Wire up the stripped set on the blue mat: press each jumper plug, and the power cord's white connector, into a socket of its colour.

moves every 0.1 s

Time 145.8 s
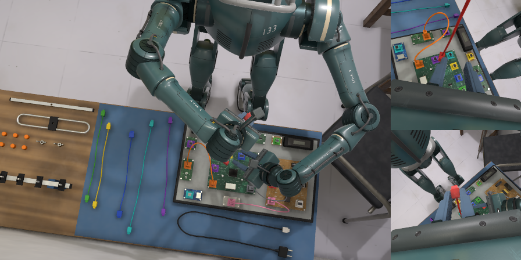C578 R531762310538579548579499438017e464731341 L530817291444570544562500578034e619783315

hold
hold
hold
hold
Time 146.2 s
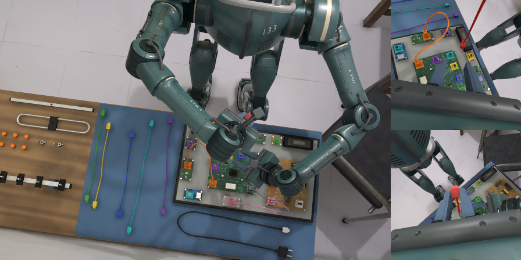C578 R531762310538579548579499438017e464731341 L530817291444570544562500578034e619783315

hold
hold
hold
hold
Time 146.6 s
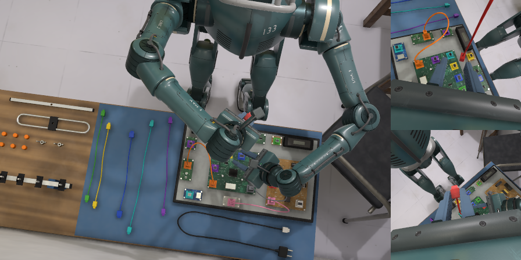C578 R531762310538579548579499438017e464731341 L530817291444570544562500578034e619783315

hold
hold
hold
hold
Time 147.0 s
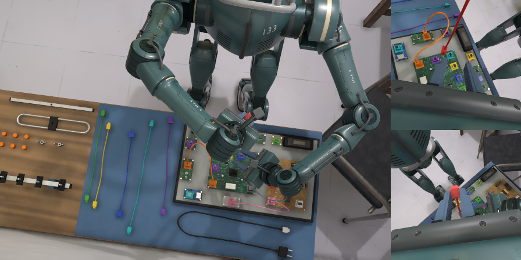C578 R531762310538579548579499438017e464731341 L530817291444570544562500578034e619783315

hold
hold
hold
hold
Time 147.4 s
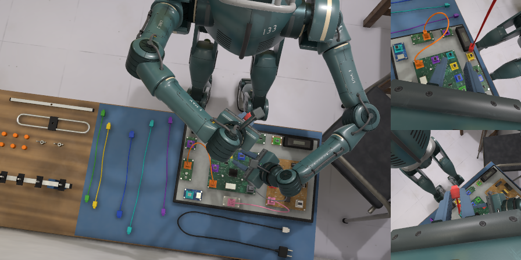C578 R531762310538579548579499438017e464731341 L530817291444570544562500578034e619783315

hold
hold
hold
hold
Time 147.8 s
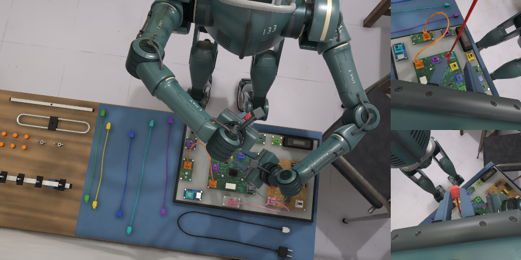C578 R531762310538579548579499438017e464731341 L530817291444570544562500578034e619783315

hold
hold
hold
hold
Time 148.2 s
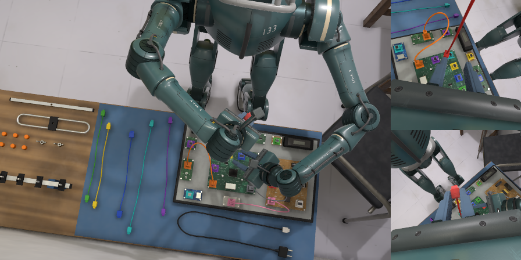C578 R531762310538579548579499438017e464731341 L530817291444570544562500578034e619783315

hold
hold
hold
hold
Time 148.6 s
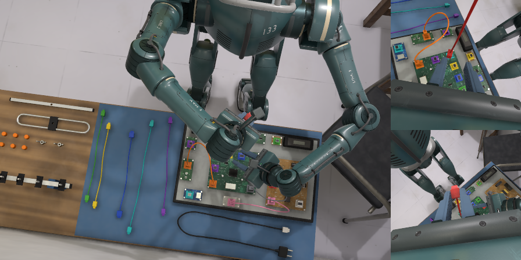C578 R531762310538579548579499438017e464731341 L530817291444570544562500578034e619783315

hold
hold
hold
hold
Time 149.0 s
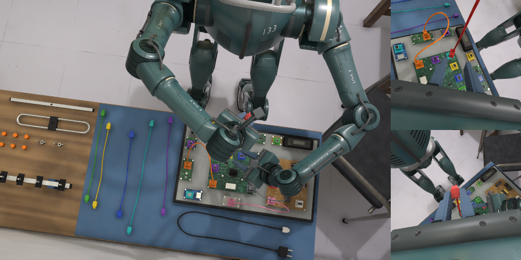C578 R531762310538579548579499438017e464731341 L530817291444570544562500578034e619783315

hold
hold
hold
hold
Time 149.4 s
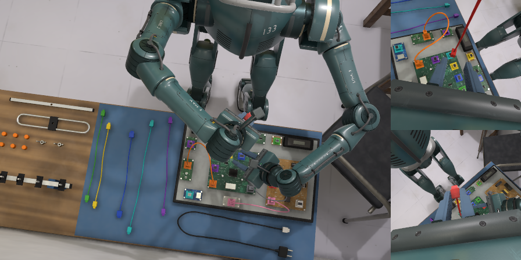C578 R531762310538579548579499438017e464731341 L530817291444570544562500578034e619783315

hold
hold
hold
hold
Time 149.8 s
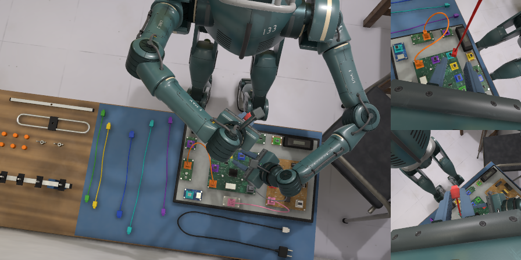C578 R531762310538579548579499438017e464731341 L530817291444570544562500578034e619783315

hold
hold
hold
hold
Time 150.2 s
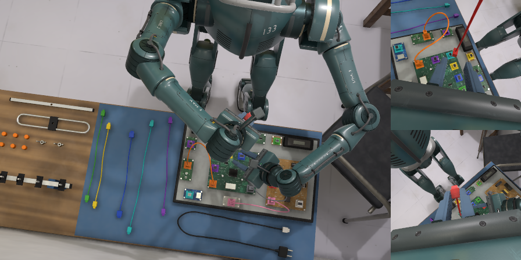C578 R531762310538579548579499438017e464731341 L530817291444570544562500578034e619783315

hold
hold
L495505503500502499500
L489511506500504498500
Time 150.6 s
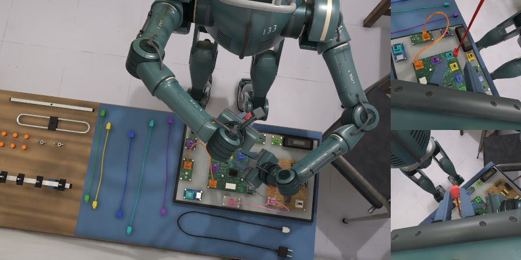C578 R532762310538579548579499438017e464731341 L529818292446571545564500577034e619783315

L485517510500504498500
L485518510500502498500
L487517510
L489515510
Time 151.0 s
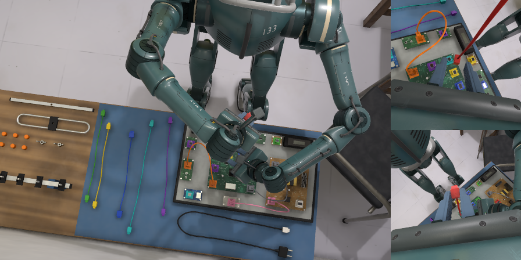C578 R531762310538579548579499438017e464731341 L524824296448572547566498575034e614786314

L492512508
L494509506
L496505503
hold
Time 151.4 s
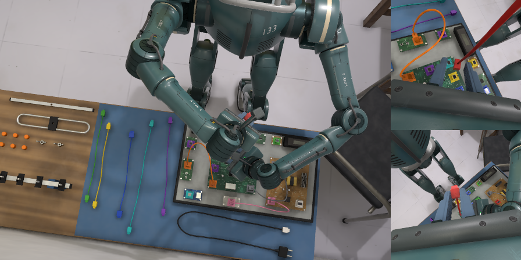C578 R531762310538579548579499438017e464731341 L521828298448572547566498575034e613789314

L500500500
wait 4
L501500499
hold
hold
hold
L499500501500500500466
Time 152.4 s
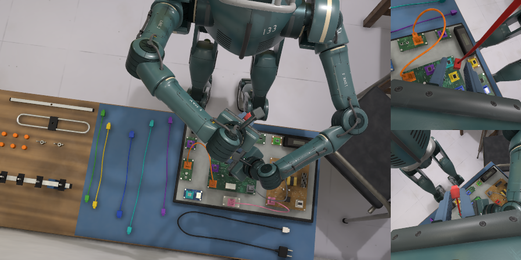C578 R531762310538579548579499438017e464731341 L521828298448572547566498575034e613789314

L498500501
L498500501
hold
hold
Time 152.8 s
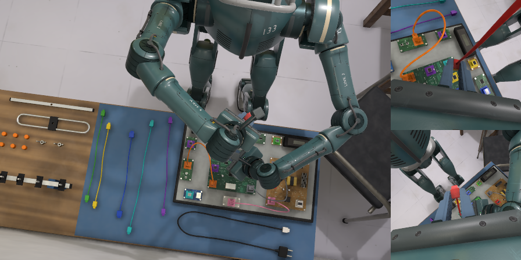C578 R531762310538579548579499438017e464731341 L521828299448572547566498575011e613789314

hold
hold
hold
R503506499499500501500 L509496496
R507512497497500501500 L520491491
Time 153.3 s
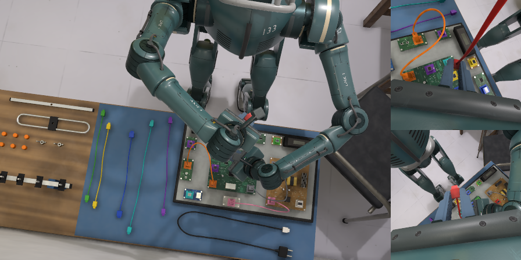C578 R532763310537580547579499438017e464731340 L523827298448572547566498575011e613788314

R510517496494499502500 L532486487501498500500
R511519495491499503500 L540484486501497500500e527489507
R513520495489498503500 L545484488501495500500
R515520494488498504500 L548483490501493501500
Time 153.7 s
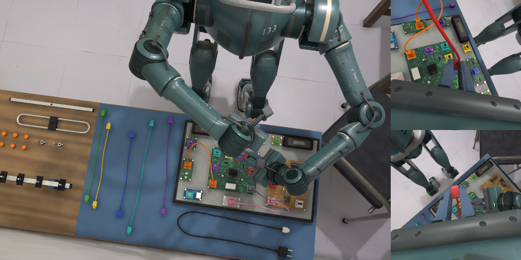C578 R537771308533587537580495441017e466731340 L540821292446571544561498579011e624785317

R515519493487498505500 L549482492502492503500
R516518492487497505500 L550481492503492504500
R516516491487497504500 L548481491503491505500
R516515489487497505500 L547484488503490506500
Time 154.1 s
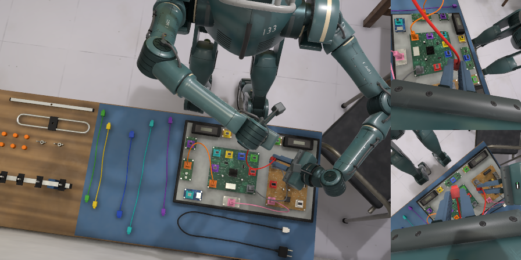C578 R544779304526594522583490445017e472730340 L560813288436566539550498586011e639783326

R516515488487497505500 L548492484502490505500e525496520
R516515488488497505500e521495502 L548502480501490503500e519496517
R514516488488497505500 L547511477499490500500
R511517489487497505500 L545517476498489497500
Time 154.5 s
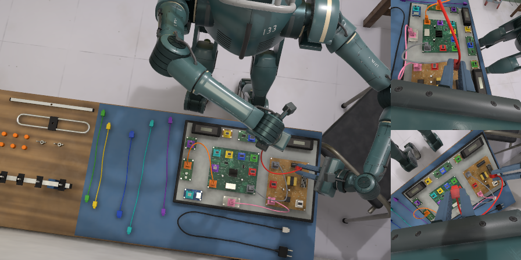C578 R550785299518598505587487452017e480728341 L580815280429564529537499593011e648782333

R506520491487496505500 L542523474497489495500
R501521494488496506500 L536528474497490494500
R496522497488497506500 L515533477498491494500
R493523500488497506500 L490535483498491495500
